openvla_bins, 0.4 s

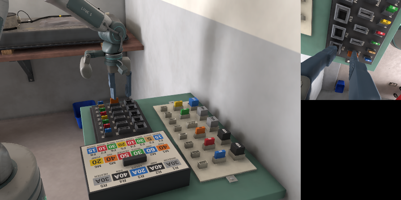R -136 -18 1040, -1 89 46, -96 12 -25, 39. Base. Camera 1336, 0 -89 -46

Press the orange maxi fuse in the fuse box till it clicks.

144 115 105 128 128 128 110 128 128 128
